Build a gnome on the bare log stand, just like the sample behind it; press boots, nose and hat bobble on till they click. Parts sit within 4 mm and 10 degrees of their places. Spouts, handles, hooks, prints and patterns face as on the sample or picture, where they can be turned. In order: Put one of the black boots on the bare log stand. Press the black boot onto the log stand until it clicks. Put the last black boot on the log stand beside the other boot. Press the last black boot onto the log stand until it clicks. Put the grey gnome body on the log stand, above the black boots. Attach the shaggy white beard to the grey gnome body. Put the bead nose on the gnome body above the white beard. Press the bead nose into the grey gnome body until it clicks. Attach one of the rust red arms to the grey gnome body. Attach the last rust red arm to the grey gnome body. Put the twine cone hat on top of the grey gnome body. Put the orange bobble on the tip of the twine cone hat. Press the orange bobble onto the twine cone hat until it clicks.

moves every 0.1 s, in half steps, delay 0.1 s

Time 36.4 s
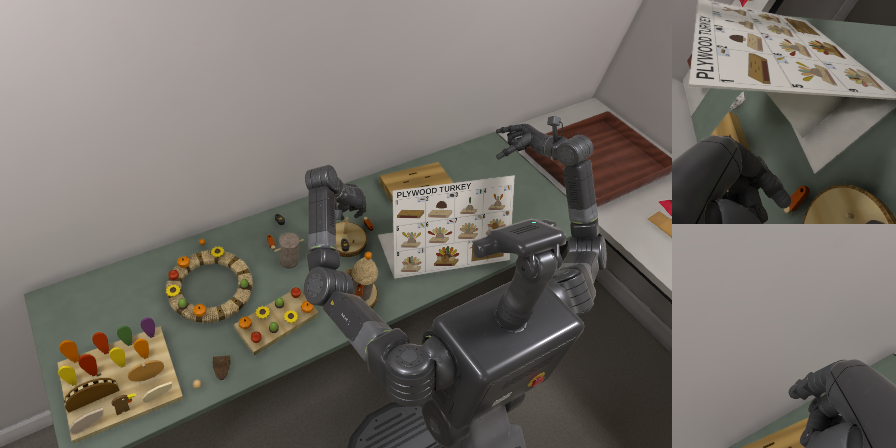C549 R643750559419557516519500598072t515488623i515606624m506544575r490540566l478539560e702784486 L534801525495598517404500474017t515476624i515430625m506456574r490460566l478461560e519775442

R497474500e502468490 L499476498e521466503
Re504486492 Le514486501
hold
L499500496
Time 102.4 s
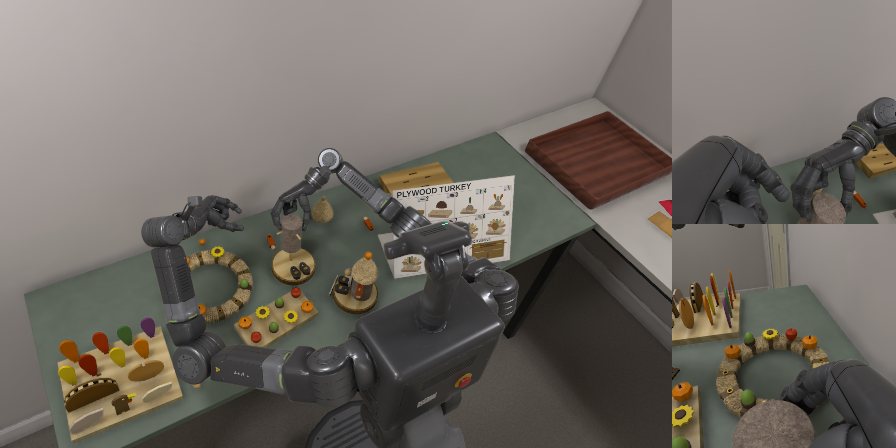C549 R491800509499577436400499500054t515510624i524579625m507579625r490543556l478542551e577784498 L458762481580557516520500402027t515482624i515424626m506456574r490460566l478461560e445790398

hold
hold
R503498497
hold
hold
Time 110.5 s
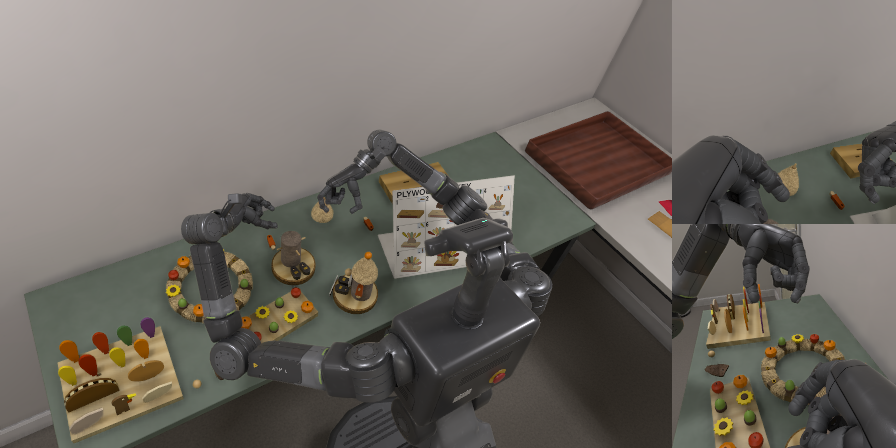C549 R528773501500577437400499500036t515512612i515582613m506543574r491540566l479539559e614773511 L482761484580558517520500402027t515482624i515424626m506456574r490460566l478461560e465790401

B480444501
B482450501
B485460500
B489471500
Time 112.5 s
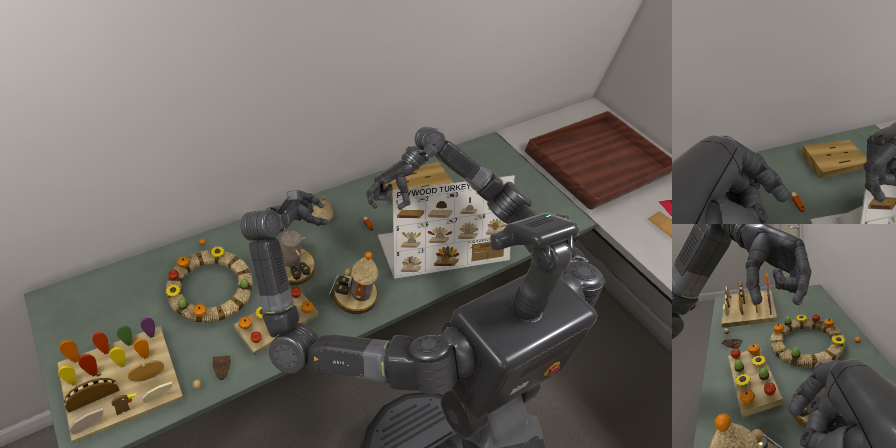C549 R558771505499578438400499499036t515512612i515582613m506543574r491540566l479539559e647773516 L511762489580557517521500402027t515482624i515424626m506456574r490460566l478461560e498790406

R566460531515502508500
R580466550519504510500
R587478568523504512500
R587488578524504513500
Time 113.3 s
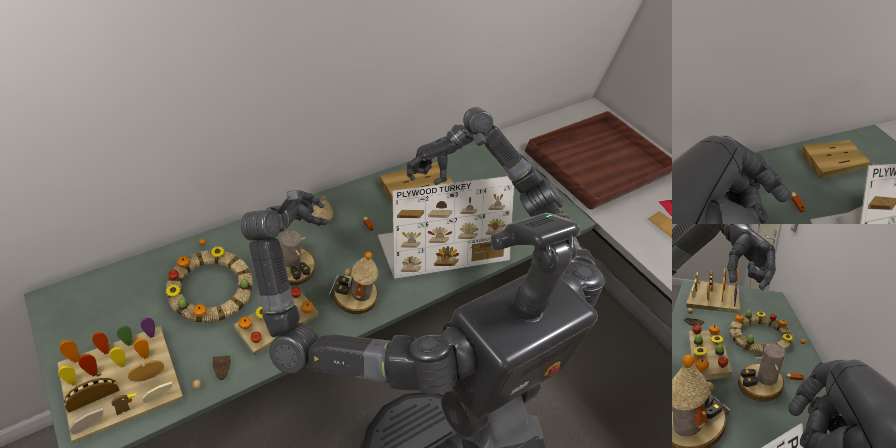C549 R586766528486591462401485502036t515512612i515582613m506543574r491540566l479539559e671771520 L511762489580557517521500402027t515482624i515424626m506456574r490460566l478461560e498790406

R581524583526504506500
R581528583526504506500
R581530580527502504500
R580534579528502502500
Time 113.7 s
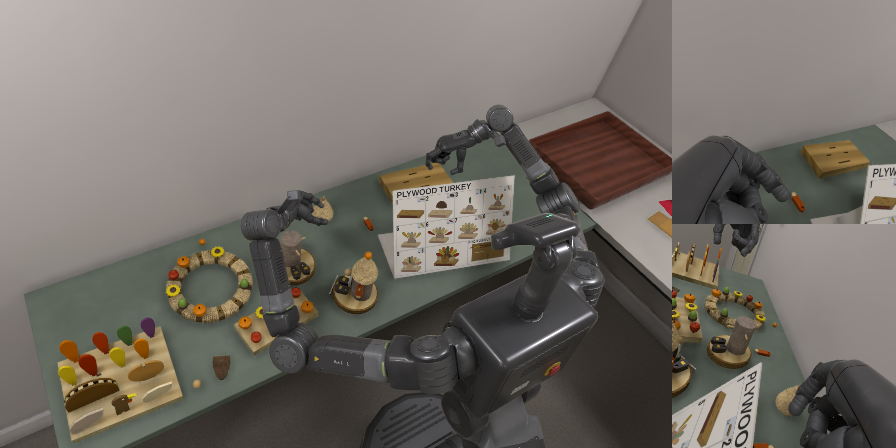C549 R602771545480596479402480502036t515512612i515582613m506543574r491540566l479539559e683773518 L511762489580557517521500402027t515482624i515424626m506456574r490460566l478461560e498790406

R579538577527502501500
R579542577527502501500e548510485
R576544574528502499500e544508486
R576548574530502498500e541508486
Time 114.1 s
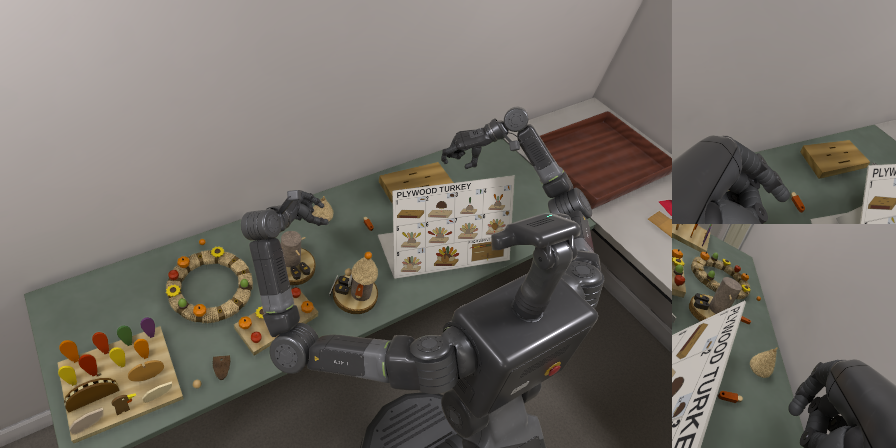C549 R619780563480598499402480499036t515512612i515582613m506543574r491540566l479539559e695775515 L511762489580558517521500402027t515482624i515424626m506456574r490460566l478461560e498790406

R575552573529500497500e534510487
R574558571527500495500
R570564567526498494500
R567570566528498492500
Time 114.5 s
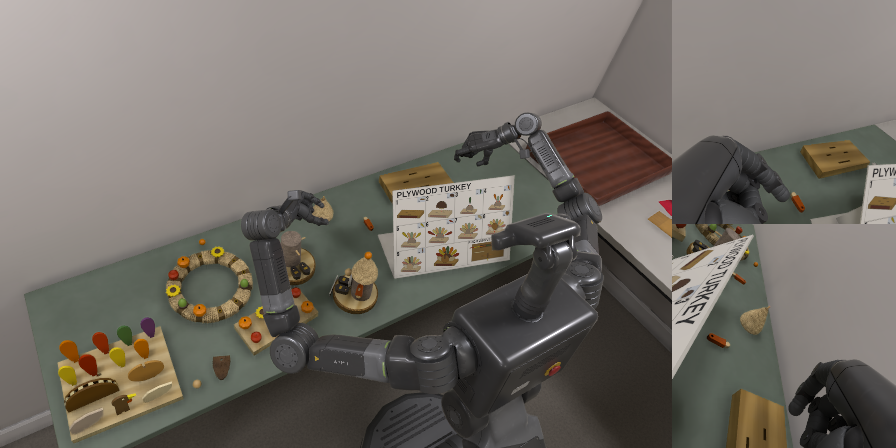C549 R632789576482597514402483496036t515512612i515582613m506543574r491540566l479539559e700777513 L511762489580558517521500402027t515482624i515424626m506456574r490460566l478461560e498790406

R563576562528496492500
R558582559526496491500
R550590552526496491500
R539596546525494489500
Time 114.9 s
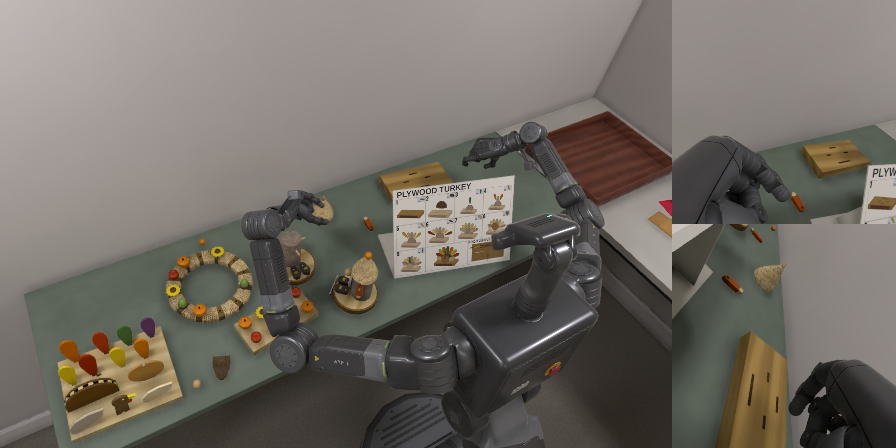C549 R645807590488594532401490491036t515512612i515582613m506543574r491540566l479539559e702782511 L511762489580558517521500402027t515482624i515424626m506456574r490460566l478461560e498790406

R525602536521494490500
R515600527518494490500
R503588516512494492500
R495574507510496494500
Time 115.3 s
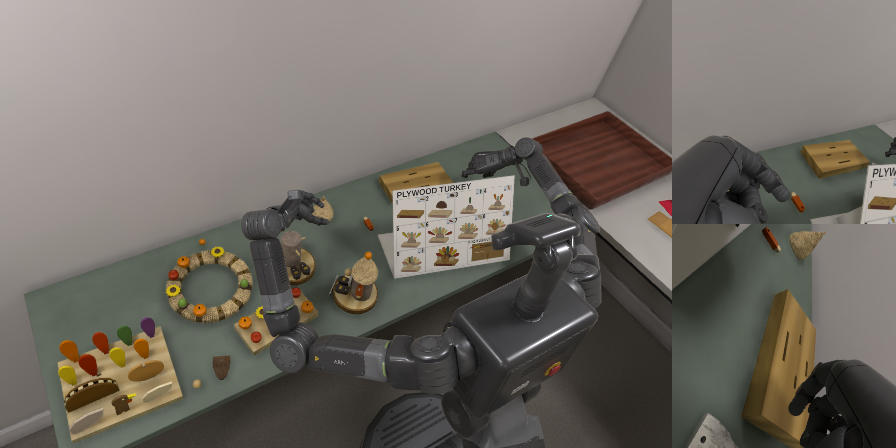C549 R649824596492590542401497486036t515512612i515582613m506543574r491540566l479539559e701787510 L511762489580558517521500402027t515482624i515424626m506456574r490460566l478461560e498790406

R493552501e492514496
R495534497504498499500e496508498
R499512498
hold
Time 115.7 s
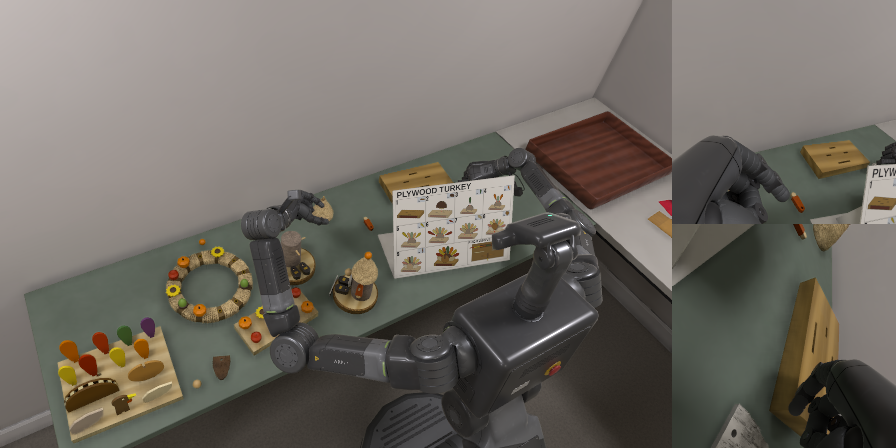C549 R648834597492589545401500484036t515512612i515582613m506543574r491540566l479539559e699790509 L511762489580558517521500402027t515482624i515424626m506456574r490460566l478461560e498790406

hold
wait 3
R497496497
hold
hold
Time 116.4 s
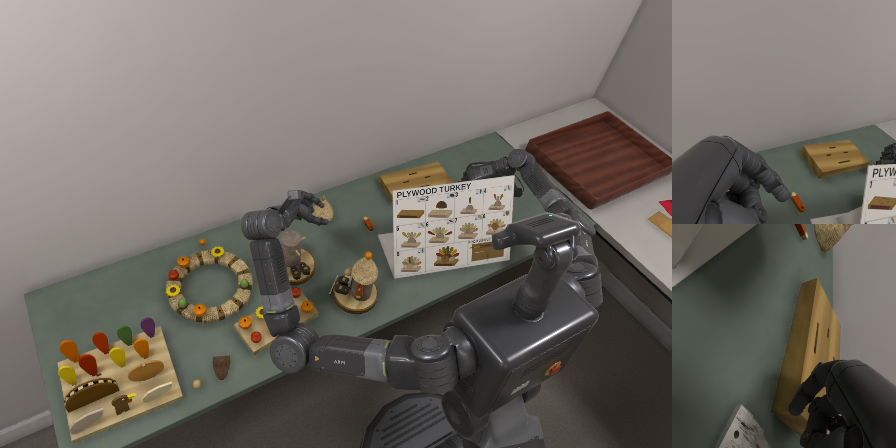C549 R648834597492589545401499484036t515512612i515582613m506543574r491540566l479539559e699791509 L511762489580558517521500402027t515482624i515424626m506456574r490460566l478461560e498790406

hold
R500502497
R502510499
R502518499
R503524500500500497500
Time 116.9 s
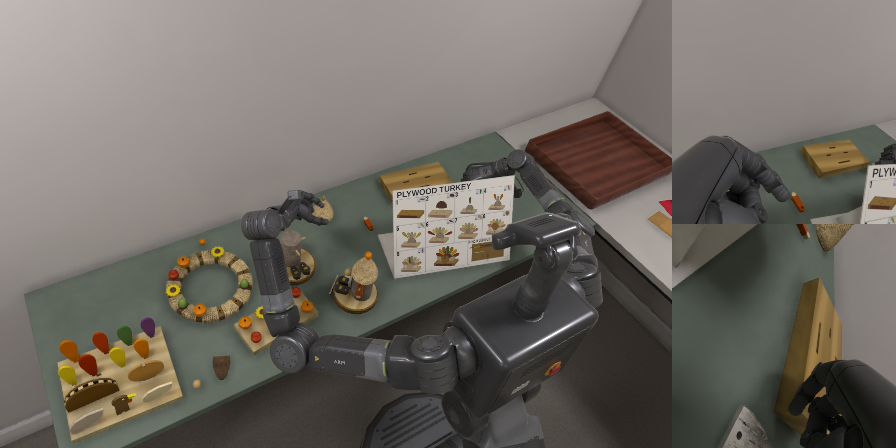C549 R648836597492589545401499484036t515512612i515582613m506543574r491540566l479539559e699791509 L511762489580558517521500402027t515482624i515424626m506456574r490460566l478461560e498790406

R502528499
R502530499
R502526499
R502518499
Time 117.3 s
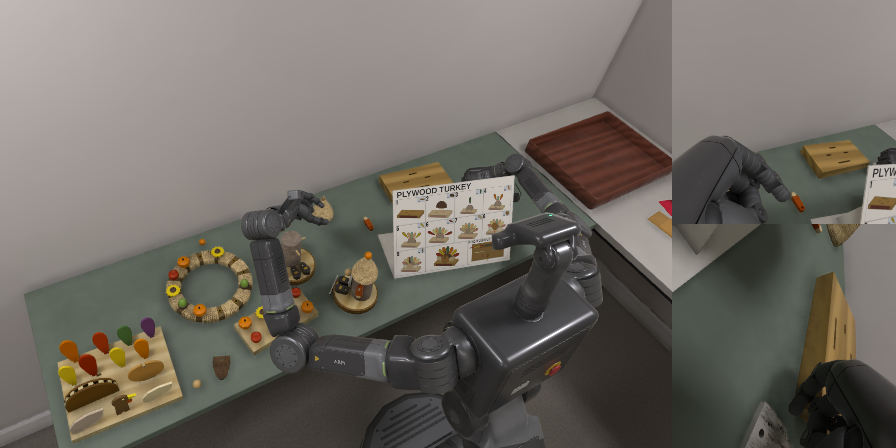C549 R648842597493589545401501484036t515512612i515582613m506543574r491540566l479539559e697793509 L511762489580558517521500402027t515482624i515424626m506456574r490460566l478461560e498790406

R500512497
R499508498t500503496i500497496
R499508498t501505495i501495495
R500510500
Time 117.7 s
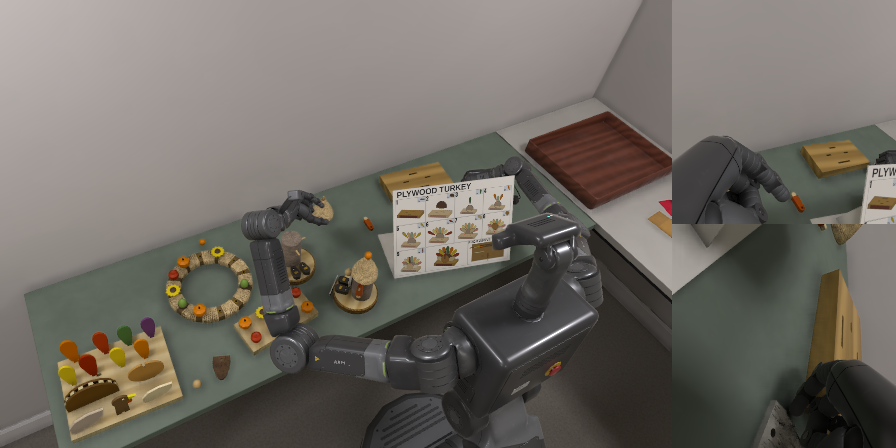C549 R648844597493589545401500484033t515514610i515580611m506543574r491540566l479539559e696794509 L511762489580558517521500402027t515482624i515424626m506456574r490460566l478461560e498790406

R501508502t501504498i501495498
R501508502t501505499
Ri501495500
Ri500498501
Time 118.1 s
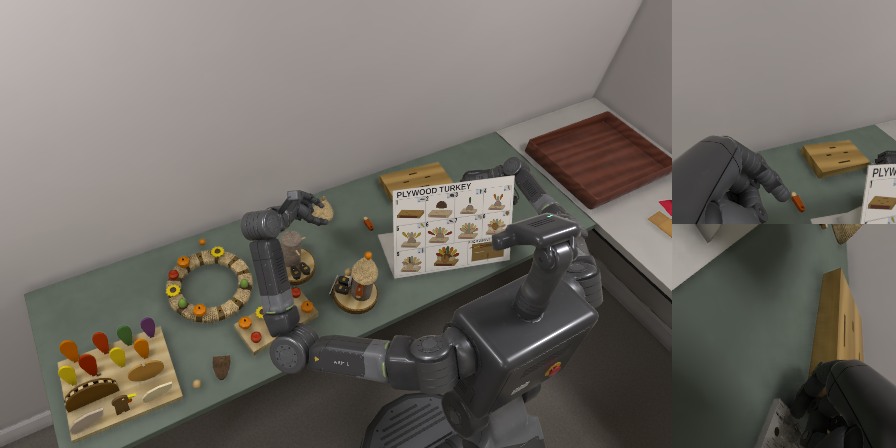C549 R647845597493589545401500484026t516519607i516576607m506543574r491540566l479539559e695794509 L511762489580558517521500402027t515482624i515424626m506456574r490460566l478461560e498790406

Rt500501500i500498500m500500499r500500499
Rm500500497r500500497l500500498
Rt500501500
Rm500500497r500500497l500500497
Rm500500497
hold
R504502499r499501499l500501499
R504496499t501501500
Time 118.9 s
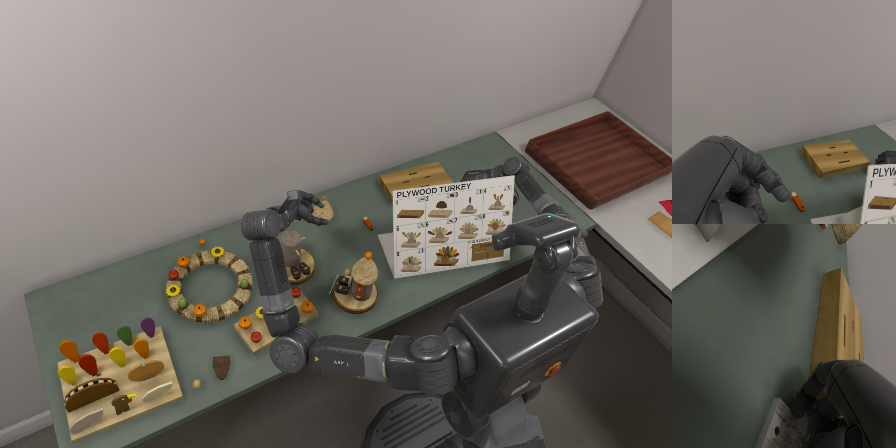C549 R647845597493589545401500484025t516519606i516576607m506543569r490540562l479540556e695794509 L511762489580557517521500402027t515482624i515424626m506456574r490460566l478461560e498790406

R504486499
R504474499
R502464499
R500464497l501499501
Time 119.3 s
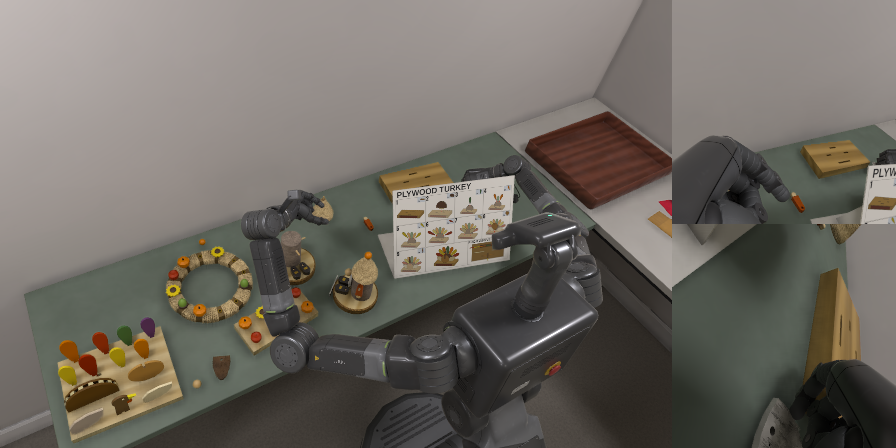C549 R648841598493589545401501484025t516519606i516575607m506543569r490541561l478540555e696793509 L511762489580558517521500402027t515482624i515424626m506456574r490460566l478461560e498790406

R500470497m500500501
R502480499
hold
hold
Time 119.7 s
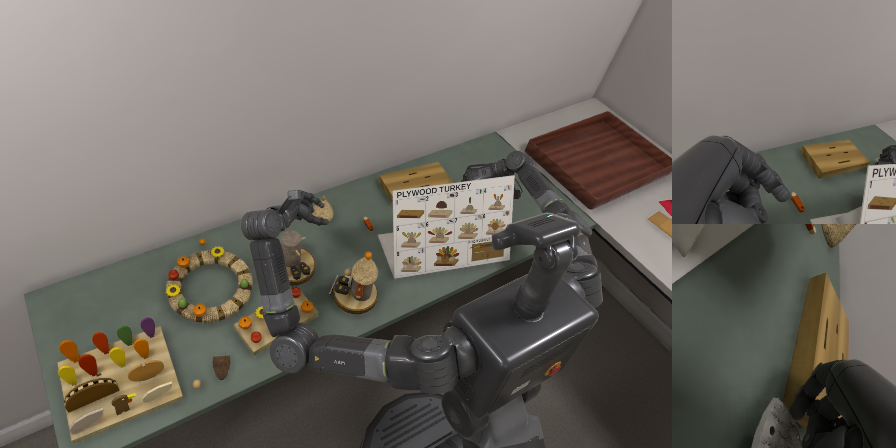C549 R648837597493589545401501484025t517519606i516575607m506543570r490541562l479539556e697792510 L511762489580558517521500402027t515482624i515424626m506456574r490460566l478461560e498790406

hold
R500486497t499501500
R500474497
R499452498
R499434498
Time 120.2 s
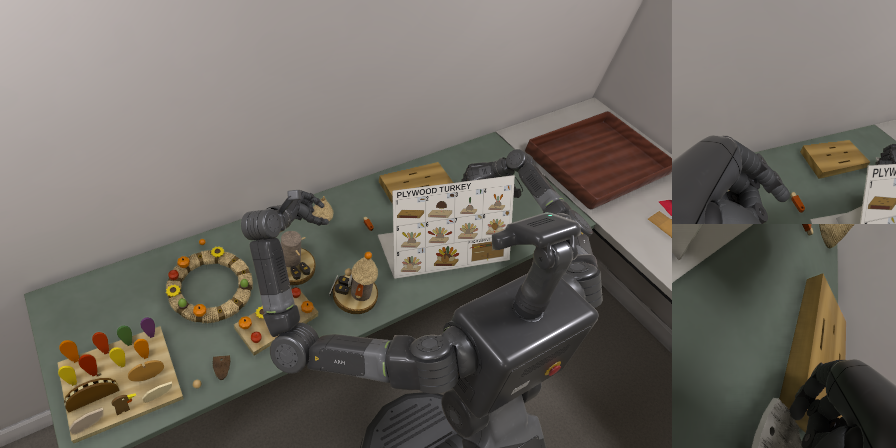C549 R648835597493589545401501484025t516519607i516575607m506543570r490541562l479539556e697791510 L511762489580558517521500402027t515482624i515424626m506456574r490460566l478461560e498790406

R499410498
R500396497
R500388497e506452513
R500386497r500500501
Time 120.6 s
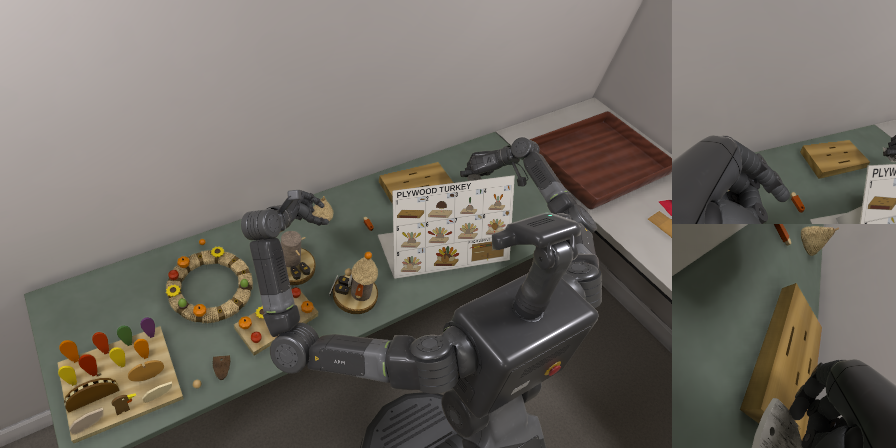C549 R648818598493589545401501484025t516519607i516575607m506543570r490541562l479539556e699784512 L511762489580558517521500402027t515482624i515424626m506456574r490460566l478461560e498790406

R500384497
R500384497
R499386498
R499388498
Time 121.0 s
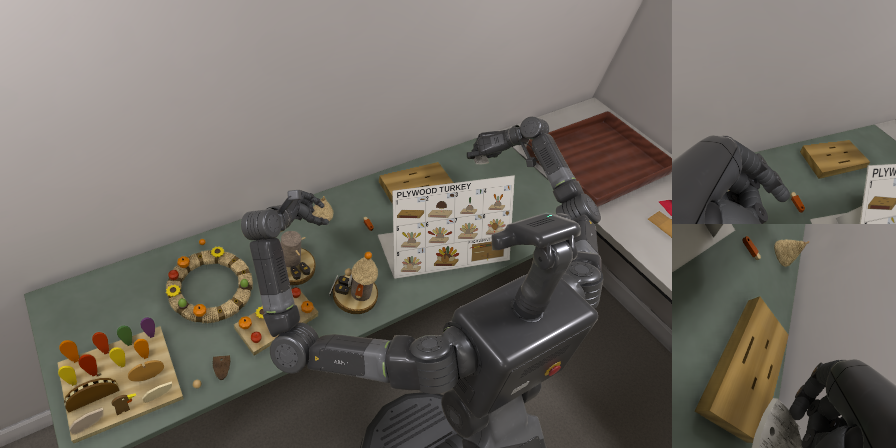C549 R648799597494589545401501484025t516519607i516575607m506543570r490541562l479539556e698776514 L511762489580558517521500402027t515482624i515424626m506456574r490460566l478461560e498790406

R499400498
R499416496
R500440497t501501500
R500458497
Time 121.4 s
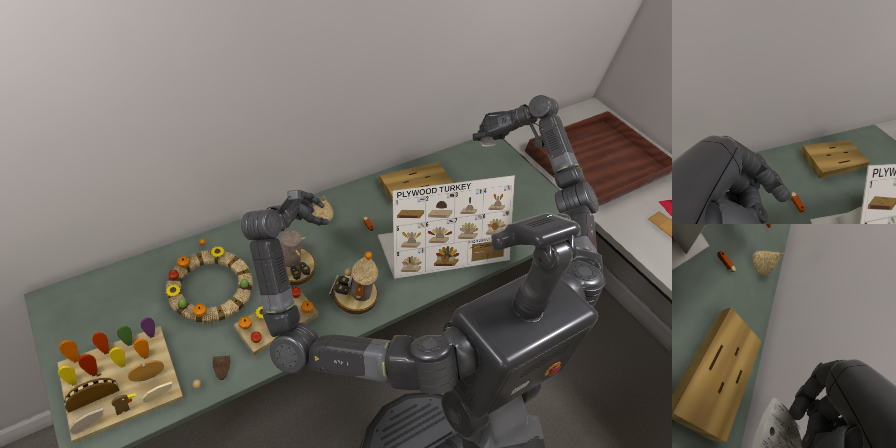C549 R648780597493589545401501484025t516519607i516575607m506543570r490541562l479539556e694767516 L511762489580558517521500402027t515482624i515424626m506456574r490460566l478461560e498790406

R500478497
R502490499
hold
hold
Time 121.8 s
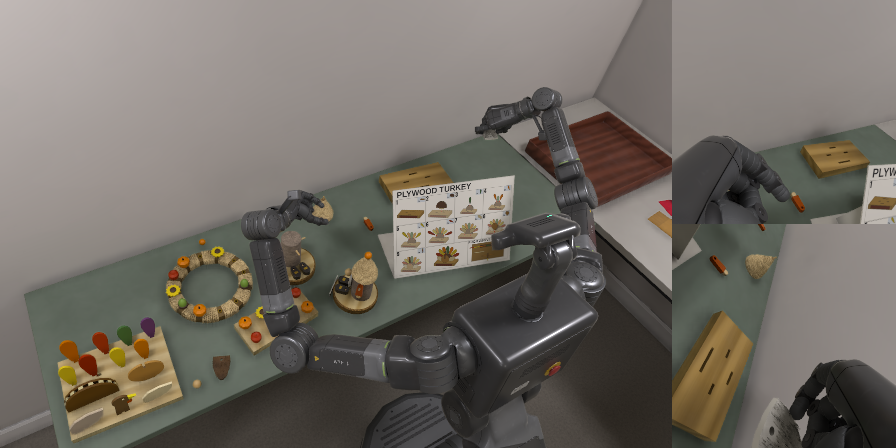C549 R648775597493589545401501484025t516519607i516575607m506543570r490541562l479539556e692763517 L511762489580558517521500402027t515482624i515424626m506456574r490460566l478461560e498790406

hold
B500502500
B500507500
B500516500
B500525499
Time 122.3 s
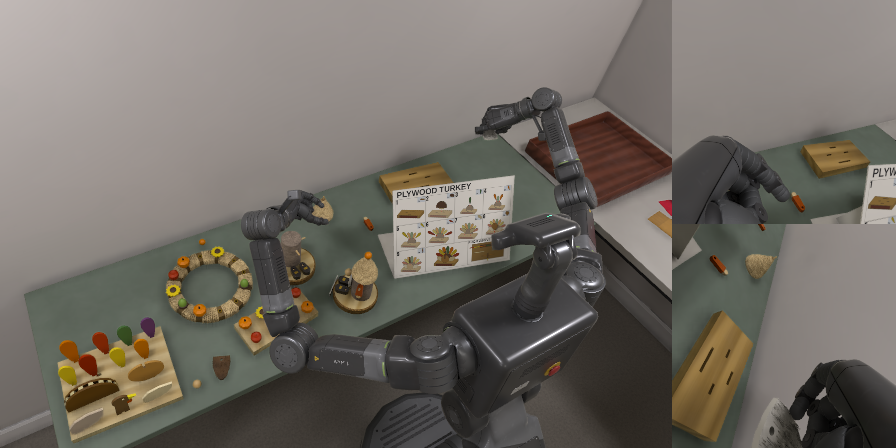C549 R647775597493589545401500484025t516519607i516575607m506543570r490541562l479539556e691763516 L511762489580558517521500402027t515482624i515424626m506456574r490460566l478461560e497790405

B501533499
B501541499
B501548500
B500554499
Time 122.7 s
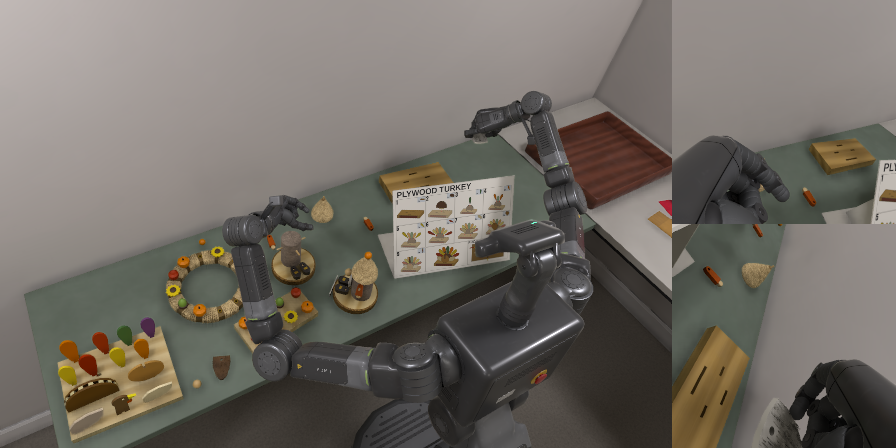C549 R636775591493589545401501484025t516519607i516575607m506543570r490541562l479539556e680764510 L499762482580558517520500402027t515482624i515424626m506456574r490460566l478461560e486790399

Rt499501500 B501559499
B501563499
B501567499
B501569499
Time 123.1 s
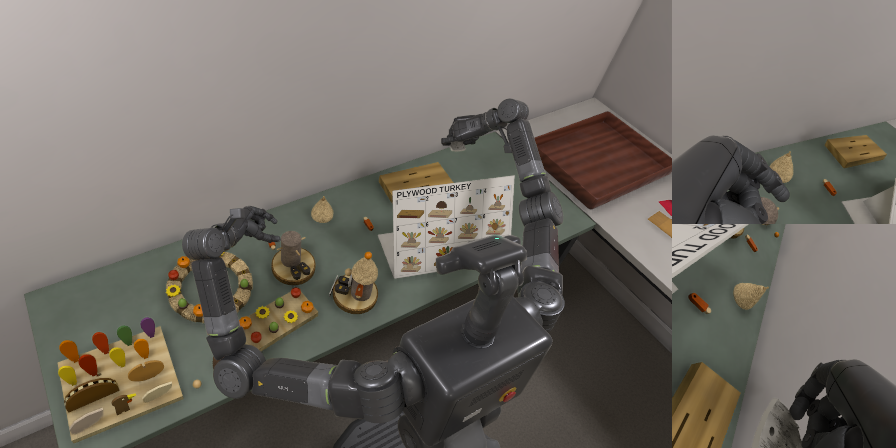C549 R615775579494589545401501485025t516519607i516575607m506543570r490541562l479539556e659764499 L478762471580558516520500402027t515482624i515424626m506456574r490460566l478461560e465790388

B501570499
B501571499
B501570499
B501569499
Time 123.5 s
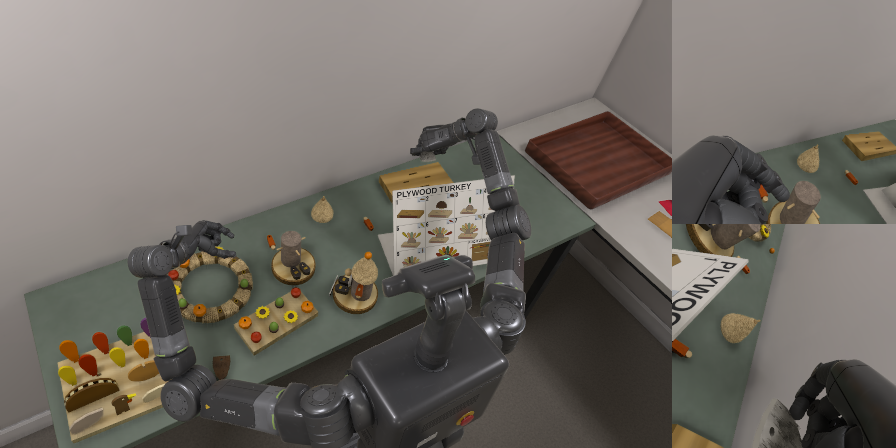C549 R589775565494589545401501485025t515519607i516575607m506543570r490541562l479539556e634764485 L452762458580557516520500402027t515482624i515424626m506456574r490460566l478461560e439790375

B501566499
B501561499
B501556499
Rt501501499 B500550499
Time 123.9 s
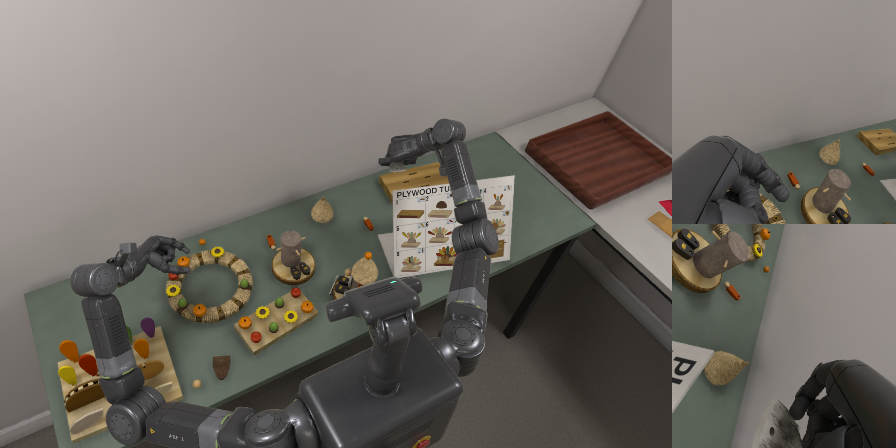C549 R565775552494589545401501485025t515519607i516575607m506543570r490541562l479539556e609764471 L427762445580557516520500402027t515482624i515424626m506456574r490460566l478461560e414790362

B500544499
B500537499
B501529500
B501521500
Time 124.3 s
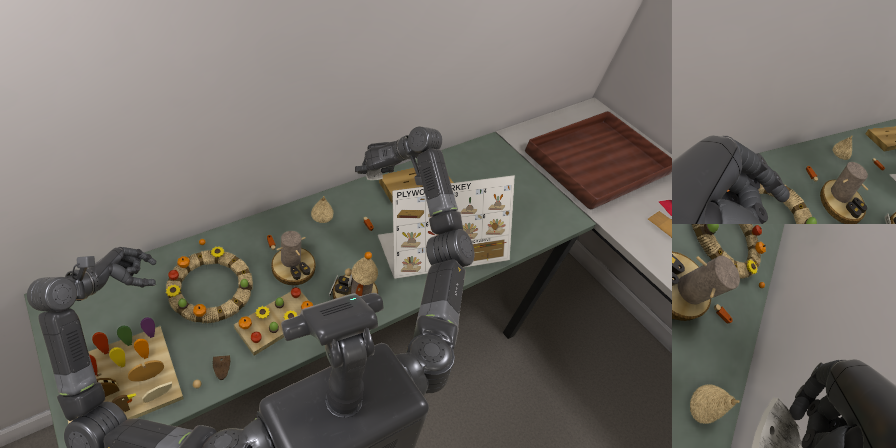C549 R549774543494589545401501486025t516519606i516575607m506543570r490541562l479539556e593764462 L411762436580557516519500402027t515482624i515424626m506456574r490460566l478461560e397790354

B500512500
hold
hold
hold
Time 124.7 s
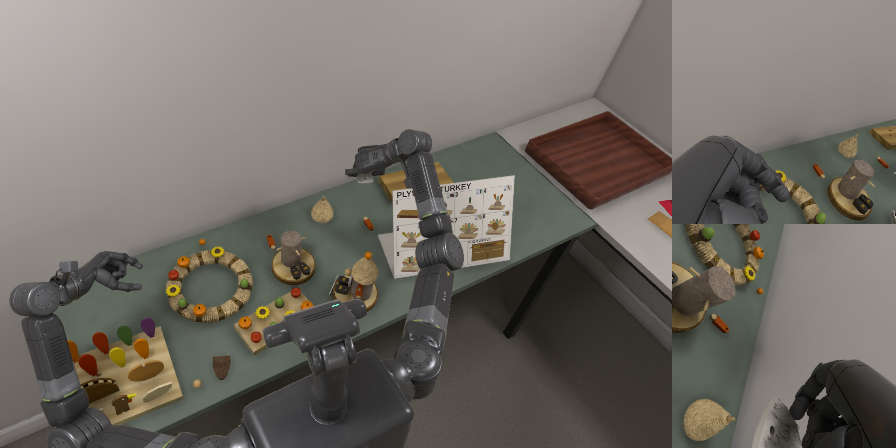C549 R543775540494589545401501486025t516519606i516575607m506543570r490541562l479539556e587764459 L405762434580557516519500402027t515482624i515424626m506456574r490460566l478461560e392790351

hold
hold
hold
hold
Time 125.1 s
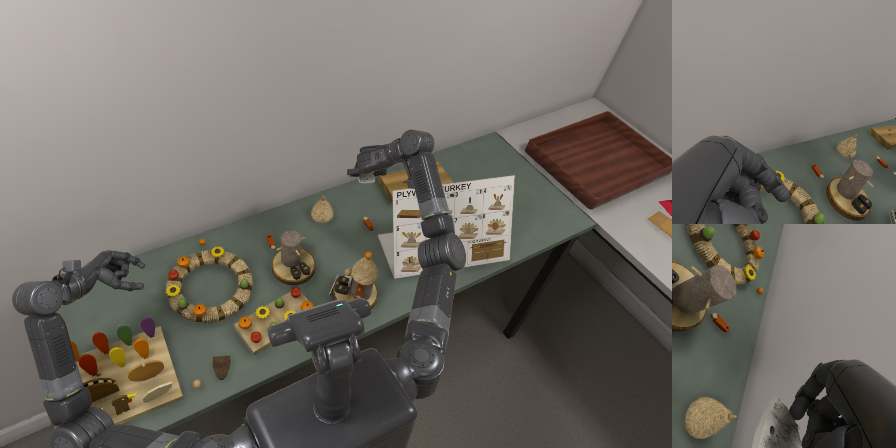C549 R544775541494589545401501486025t516519606i516575607m506543570r490541562l479539556e588764459 L406762434580558516519500402027t515482624i515424626m506456574r490460566l478461560e392790351

hold
hold
R500490497500502503500
R500478497498504504500
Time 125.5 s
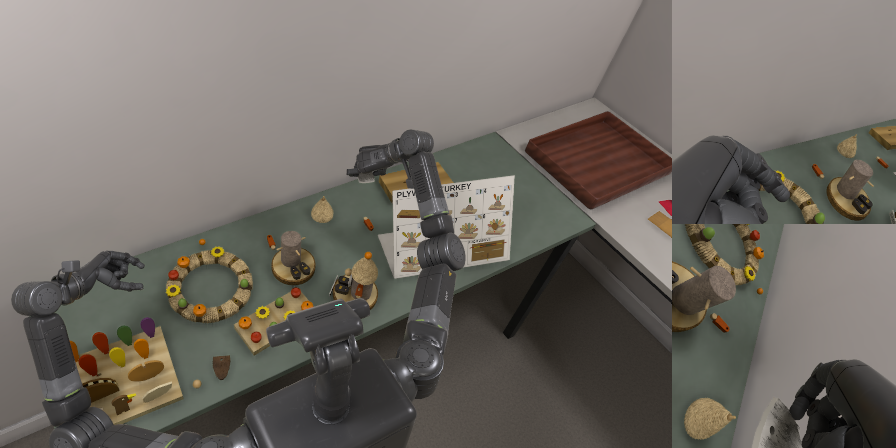C549 R544775541494589545401501486025t516519606i516575607m506543570r490541562l479539556e587764459 L406762434580558516519500402027t515482624i515424626m506456574r490460566l478461560e392790351

R499462496496508508500
R498450494495512512500
R494442490494520518500
R491440487494524524500
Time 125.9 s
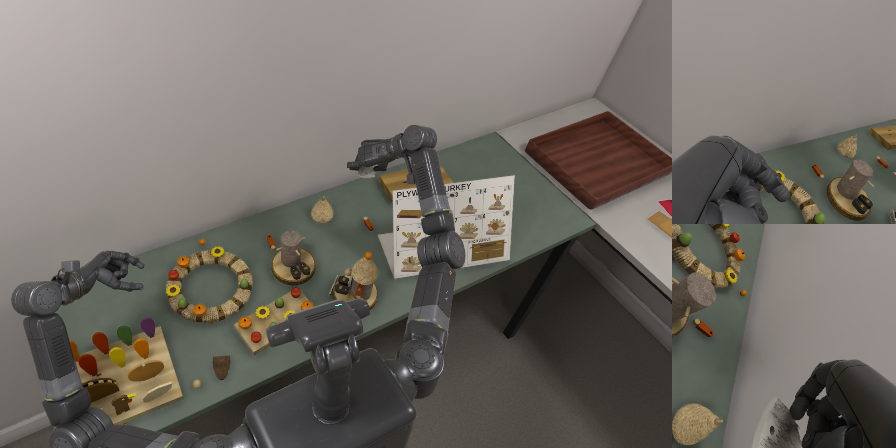C549 R543768540491590543401494492025t516519606i516575607m506543570r490541562l479539556e587761459 L406762434580558516519500402027t515482624i515424626m506456574r490460566l478461560e392790351

R487444482492528528500
R486454480491528529500
R482466476489530530500
R484474475489530530500
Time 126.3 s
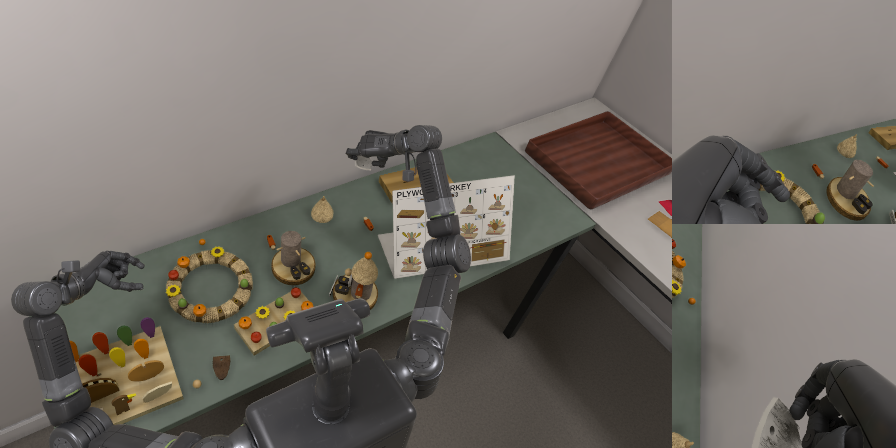C549 R541758537483590541403477511025t516519606i516575607m506543570r490541562l479539556e591763458 L406762434580558516519500402027t515482624i515424626m506456574r490460566l478461560e392790351

R481482472489530530500
R481486472489528530500
R478494471489528530500
R477498470489530530500e543526477
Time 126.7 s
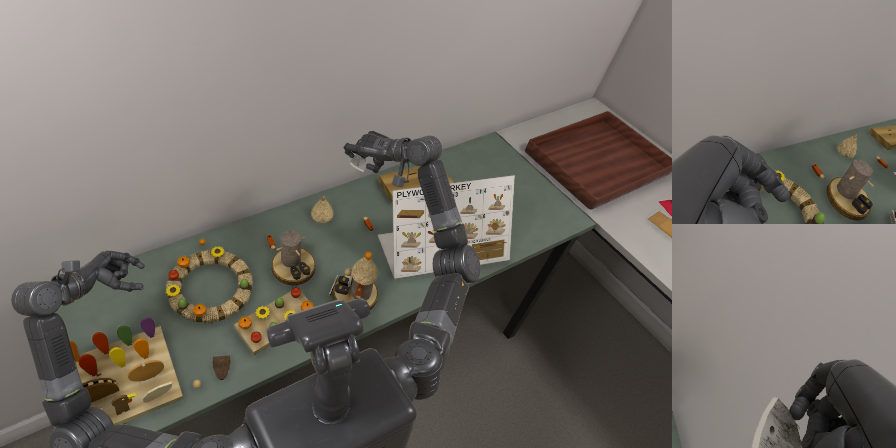C549 R536755532473588539414460531025t516519606i516575607m506543570r490541562l479539556e598769455 L406762434580558516519500402027t515482624i515424626m506456574r490460566l478461560e392790351

R476504468489530530500
R477506467491530529500
R477512467489530530500
R478514468489530530500
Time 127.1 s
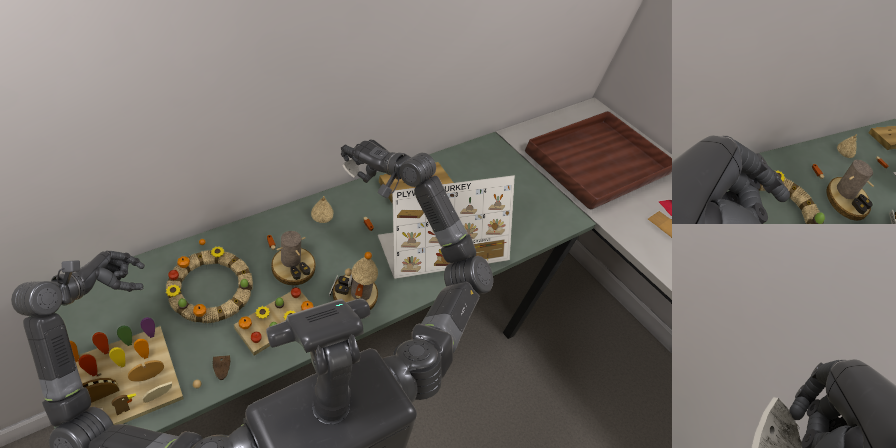C549 R531756527464584540432447550025t516519606i516575607m506543570r490541562l479539556e606774450 L406762434580558516519500402027t515482624i515424626m506456574r490460566l478461560e392790351

R477516467489528530500
R474518467489528530500
R474522467488528529500
R473526465488530529500
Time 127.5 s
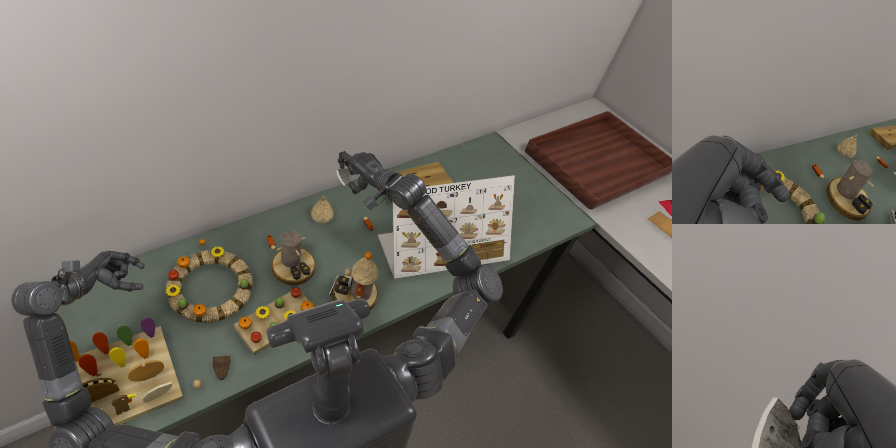C549 R526761520455578543457439567025t516519606i516575607m506543570r490541562l479539556e613779445 L406762434580558516519500402027t515482624i515424626m506456574r490460566l478461560e392790351

R476528465488530529500
R475530464489530530500
R476532465489530530500
R476534465489530530500
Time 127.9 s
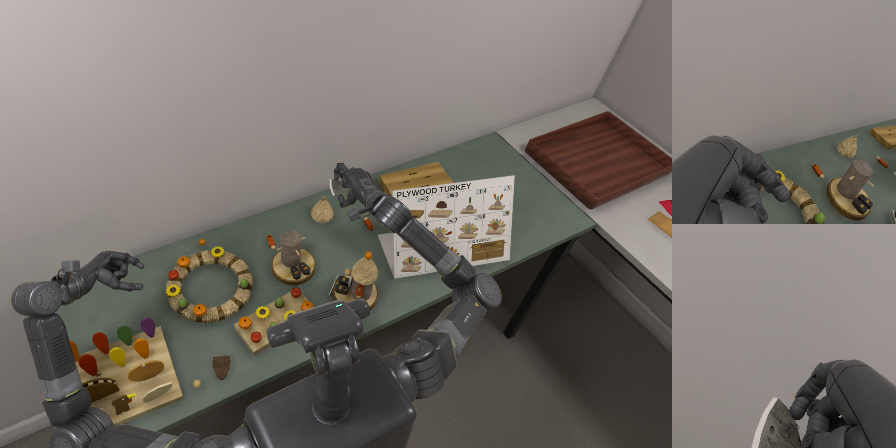C549 R521766515449573546480438576025t516519606i516575607m506543570r490541562l479539556e612784443 L406762434580558516519500402027t515482624i515424626m506456574r490460566l478461560e392790351

R476538465491530529500
R476540465491530529500
R476542465491530529500
R476542465489530530500
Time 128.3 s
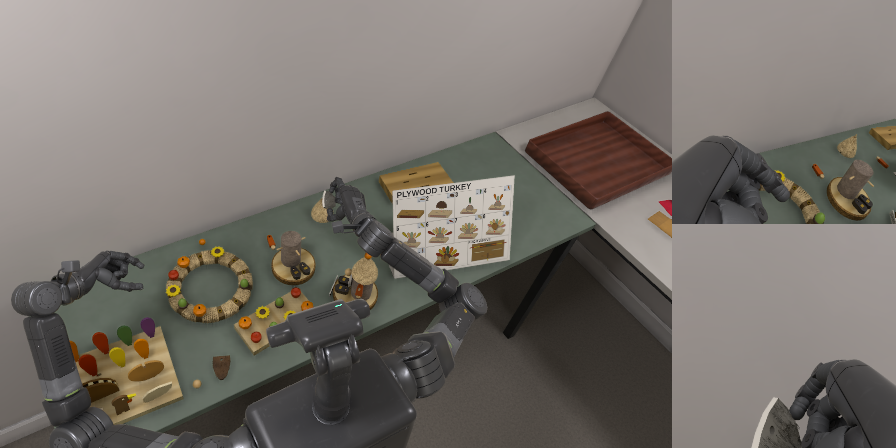C549 R516773509446565552508442581025t516519606i516575607m506543570r490541562l479539556e607795443 L406762434580558516519500402027t515482624i515424626m506456574r490460566l478461560e392790351

R476544465488530529500
R477548467489530528500
R477552467489530528500e438564479
R477556467491530529500
